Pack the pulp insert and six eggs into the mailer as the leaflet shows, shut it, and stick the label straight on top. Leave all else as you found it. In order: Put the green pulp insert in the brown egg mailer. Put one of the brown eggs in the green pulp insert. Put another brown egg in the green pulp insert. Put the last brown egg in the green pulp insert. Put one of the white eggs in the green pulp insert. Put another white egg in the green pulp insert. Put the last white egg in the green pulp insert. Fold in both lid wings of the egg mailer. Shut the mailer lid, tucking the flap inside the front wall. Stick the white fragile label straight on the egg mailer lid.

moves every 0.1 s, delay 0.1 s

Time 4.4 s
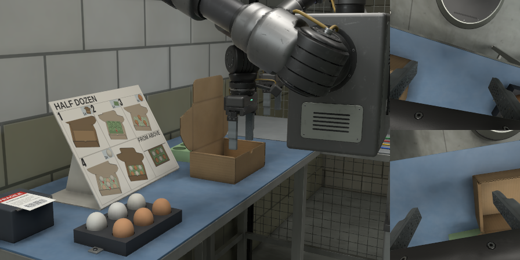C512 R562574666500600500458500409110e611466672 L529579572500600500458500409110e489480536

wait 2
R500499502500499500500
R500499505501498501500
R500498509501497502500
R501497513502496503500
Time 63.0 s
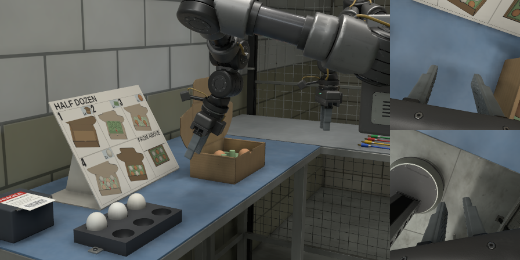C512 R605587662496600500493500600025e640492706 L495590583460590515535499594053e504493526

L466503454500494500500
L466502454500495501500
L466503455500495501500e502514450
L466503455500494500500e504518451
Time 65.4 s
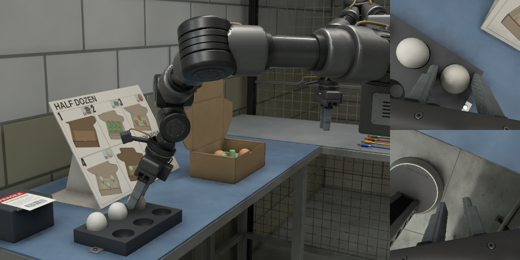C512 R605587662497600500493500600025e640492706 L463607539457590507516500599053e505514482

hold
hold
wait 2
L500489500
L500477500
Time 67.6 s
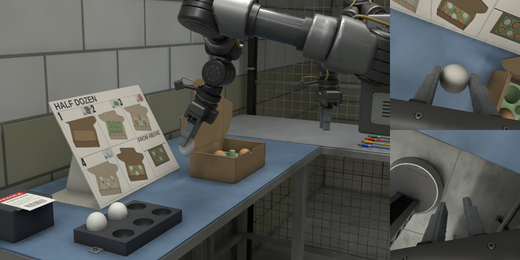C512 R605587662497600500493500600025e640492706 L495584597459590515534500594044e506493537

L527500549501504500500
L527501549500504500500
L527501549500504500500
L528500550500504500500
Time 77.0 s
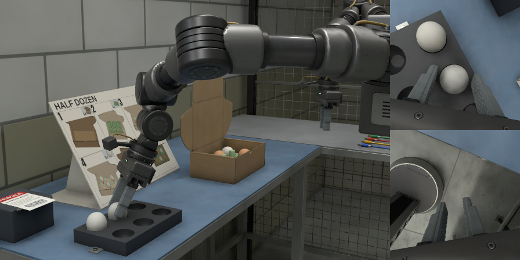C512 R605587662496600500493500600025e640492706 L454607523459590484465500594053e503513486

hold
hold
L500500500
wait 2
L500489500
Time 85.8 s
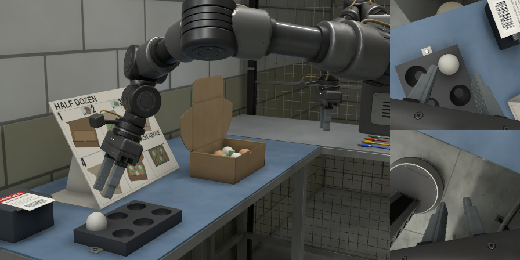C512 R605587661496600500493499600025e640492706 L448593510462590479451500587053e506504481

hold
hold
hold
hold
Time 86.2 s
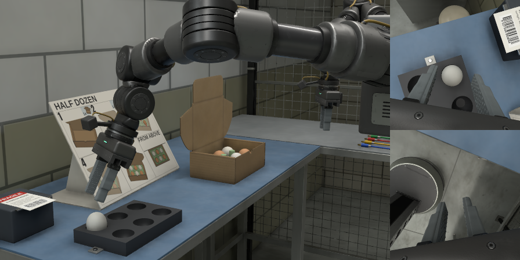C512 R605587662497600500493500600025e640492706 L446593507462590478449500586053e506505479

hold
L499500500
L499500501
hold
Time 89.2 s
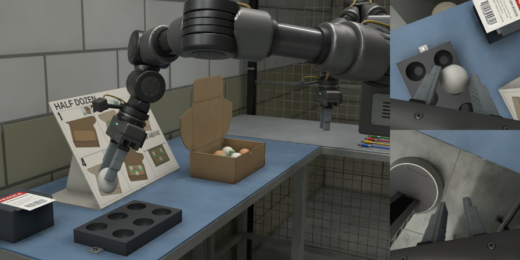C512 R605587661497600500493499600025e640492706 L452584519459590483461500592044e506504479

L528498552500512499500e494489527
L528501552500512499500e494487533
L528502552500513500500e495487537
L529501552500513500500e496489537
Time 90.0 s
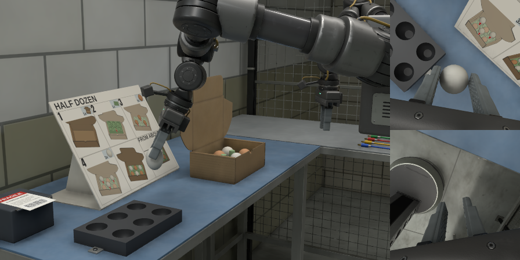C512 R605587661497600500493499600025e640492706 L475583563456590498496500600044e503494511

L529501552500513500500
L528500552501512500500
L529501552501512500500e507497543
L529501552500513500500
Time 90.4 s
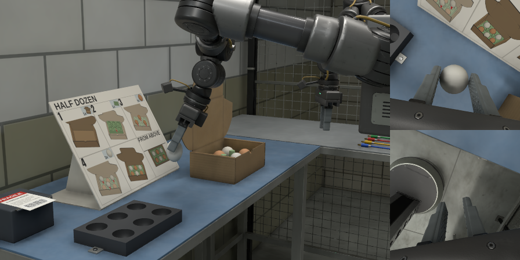C512 R605587662497600500493499600025e640492706 L485584581456590505512500599044e503494524

L529500552500513500500
L529500552500513499500
L529501551500512499500
L529501551500512500500
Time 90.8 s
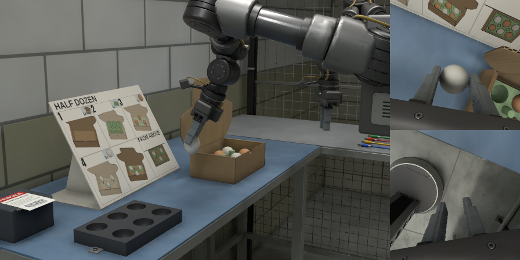C512 R605587662497600500493500600025e640492706 L496584602458590512529501596044e507494541

L529501551501513500500e518502540
L529500551501513500500e520500538
L528500548501512500500
L519500532501508500500
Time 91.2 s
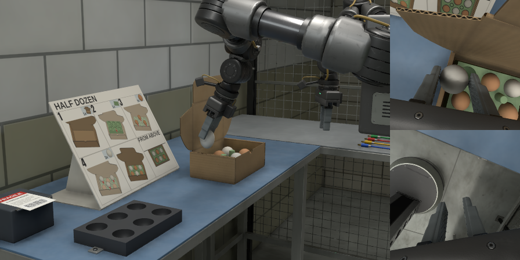C512 R605587662497600500493499600025e640492706 L509585626462590520547500588044e516495561

hold
hold
hold
hold
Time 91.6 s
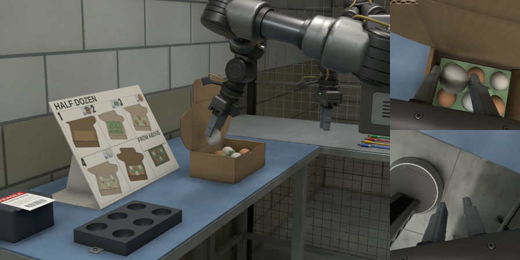C512 R605587662497600500493500600025e640492706 L511585629462590522549500587044e517495563

hold
hold
L501499500
hold
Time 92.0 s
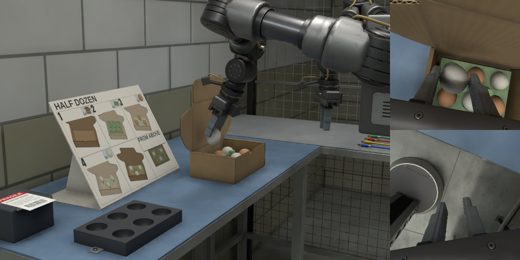C512 R605587662496600500493500600025e640492706 L511585629462590522549500587044e517495563

hold
hold
hold
L497518503499500499500
L494537505
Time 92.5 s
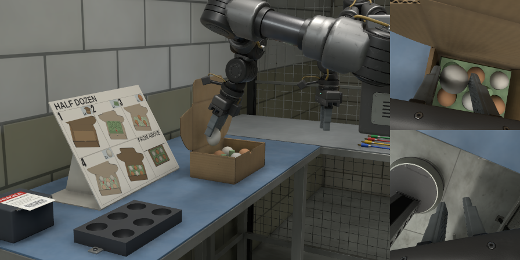C512 R605587662496600500493500600025e640492706 L511585629462590522549500587044e517497564

L495549504499500499500
L497547502
L500535500
L501520500
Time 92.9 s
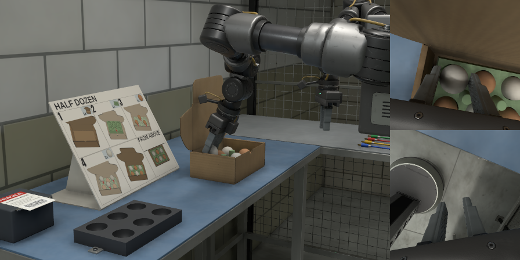C512 R605587662497600500493500600025e640492706 L509601630464591520549500587044e517508567

L501507499
hold
L500500500
hold
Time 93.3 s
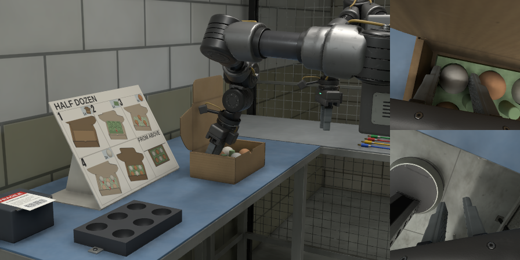C512 R605587662496600500493500600025e640492706 L510606630463591521549500587044e517512567

hold
L500500500500500500510
L500500500500500500506
hold
hold
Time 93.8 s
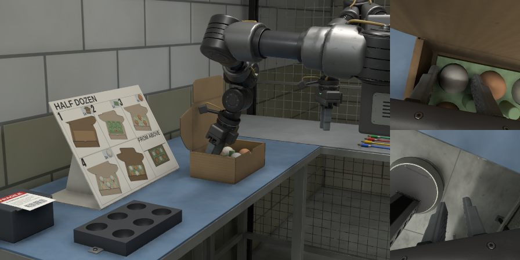C512 R605587662497600500493500600025e640492706 L510606630463591520549500587053e517512567

hold
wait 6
L499500499
hold
hold
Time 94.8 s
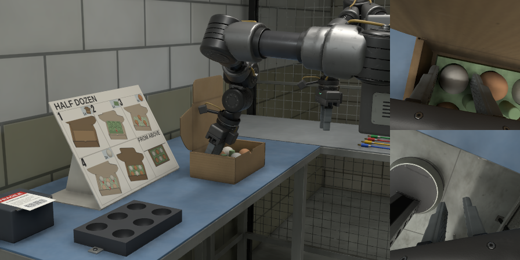C512 R605587662496600500493500600025e640492706 L509606630463591521549500587050e517512567

L500500500
hold
L500490500
L500471500e501477497
L502455499e502465495
L506449496
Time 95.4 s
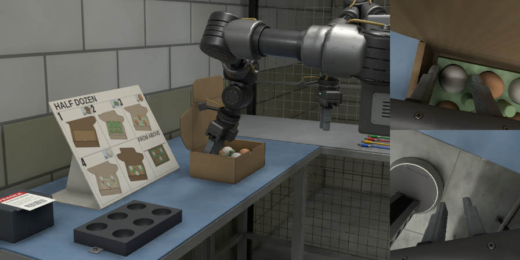C512 R605587662497600500493500600025e640492706 L509602630463591521550500587050e517508566

L507457494499504500475
L503469492497511499500
L500480490495517499500
L498483489494520498500
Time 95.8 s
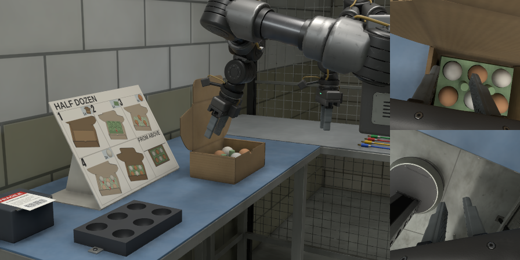C512 R605587662496600500493500600025e640492706 L512585628465591522555501583039e517495562

L500484489494520498500
L500483489495520498500
R490494503500496500500 L501483489495520499500
R469485508500488500500 L500483489495520499500
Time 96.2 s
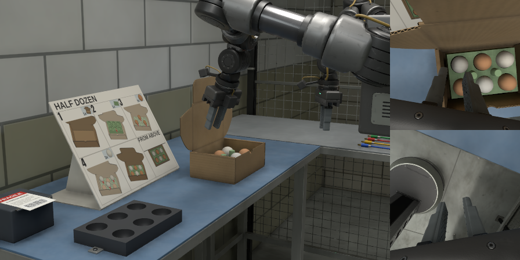C512 R605587662497600500493500600025e640492706 L511578624473593523576506565025e514490554

R452478512500482501500 L499483489495520498500
R446475514500480501500 L497484489495520498500e499485484
R446475514500480501500 L496485490495520498500
R447474514500480501500e478484484 L496485492495520499500
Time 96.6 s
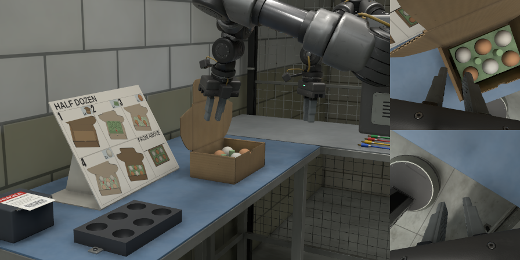C512 R589580666496600499472500596025e635488703 L511571619481595523591508541025e513484547

R448475514500480501500e476484482 L494486493495520499500
R447475515500480501500e473484479 L492487494495520499500
R447475514500480501500 L489489494494520498500
R447476514500480501500 L487491495494520498500
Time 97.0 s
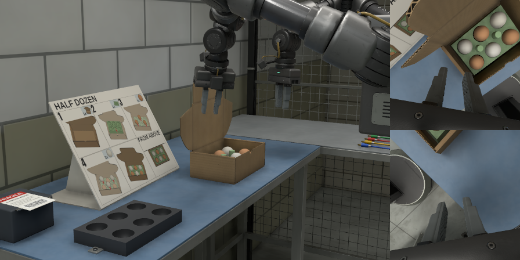C512 R568570671496600497447500585025e625482695 L509566617489597521599508513025e513480543

R448480513500481501500 L485492497495520498500
R451485512500482502500 L483492499495519499500
R455490510500484502500 L481493500495520499500
R459494509500486501500 L479495502495520499500
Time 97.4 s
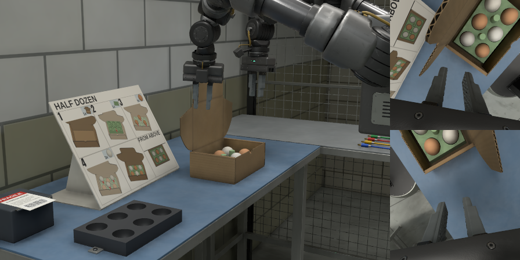C512 R545561677496600495425500566025e608479680 L502562615497599514598505482025e516477546

R463498508500488501500 L478496502495520499500
R464500507500489501500 L476496502495520499500
R472500506501491501500 L481497502496516499500
R484500503 L490498502
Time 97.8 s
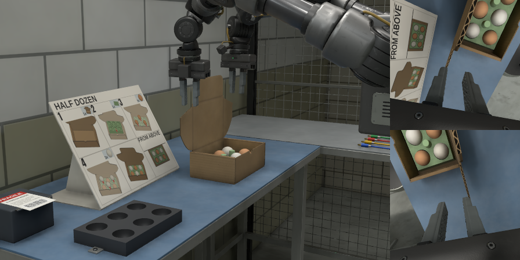C512 R530560680496600494415500552025e594483666 L493560616503600508590501455025e520477555

hold
L502499500500500501500
hold
hold
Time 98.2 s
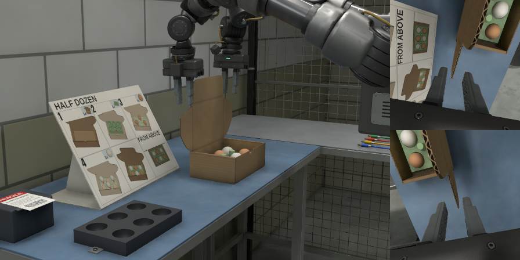C512 R528560680496600494413499550025e593484665 L491560616503600506588501452025e521477556

hold
hold
R498507499499500499500 L499507501500501499500
R497515499 L499515502499502499500e496515506
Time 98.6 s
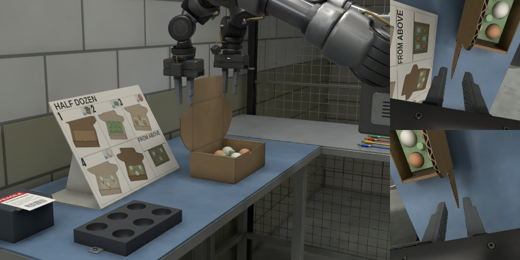C512 R528560680496600495413499550025e593484665 L491560616503600506588501452025e521477556

R497523499 L499523502e492522504
R498525500 L498525501
R500521500 L499520500
R501513500 L501512500
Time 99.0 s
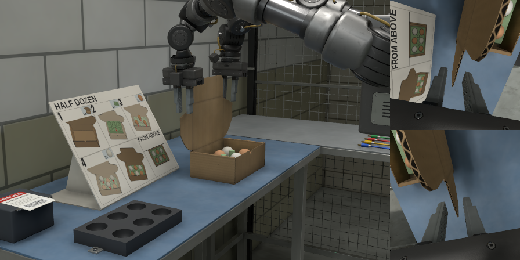C512 R527568680497600494413500550025e591489665 L491568617504600505587499450025e518484558

R501505500 L502505500
hold
hold
R500500500500500500475 L499500500500500500475
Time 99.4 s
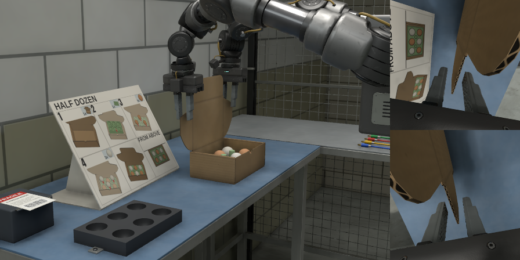C512 R527571680496600494413500550025e591491667 L491571617504600505587499450025e517486558

hold
L500500499
hold
hold
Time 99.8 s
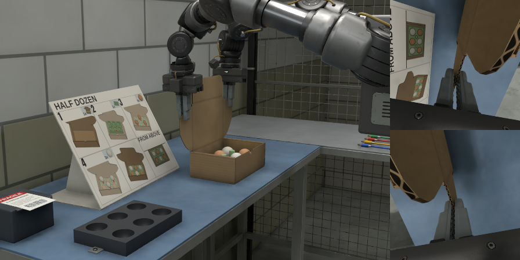C512 R527571680496600494413500550002e591491667 L491571617504600505587499450002e517486558

hold
hold
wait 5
R502499499500507500500 L502500499500492500500
R505499497500515500500 L505500497500484500500
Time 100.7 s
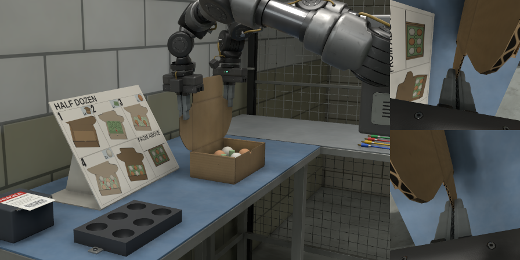C512 R527571680497600493413500550002e591491666 L491571617504600505587499450002e517486558

R506499496500519500500 L507500497500480500500
R506499495500520500500 L507500497500480500500
R505499495500520500500 L507500498500480500500
R505499495500520500500 L507500498500481500500
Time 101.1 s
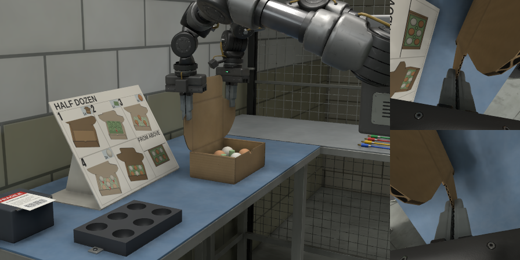C512 R529571678495600495430500571002e594491671 L493571615502600506597500475002e515487554

R505499494500520500500 L508500499500480500500
R505499494500520500500 L508500499500480500500
R504499494500519500500 L508500500500480500500
R503499494500519500500 L508500500500481500500
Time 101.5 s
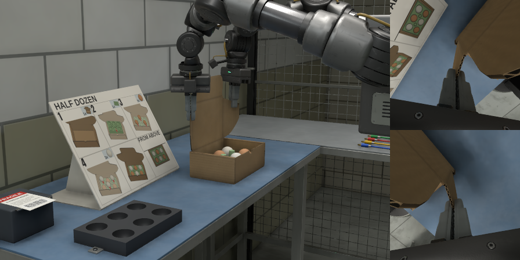C512 R531571676494600496449500586002e596491674 L496571615500600507600500499002e514488553

R503499493499520500500e501496501 L507500501500480500500
R503499493499520500500e502495500 L507500501500480500500e500499501
R502499492500520500500 L507500502500480499500e503496503
R502499492500520500500 L507500502500481500500e503496503
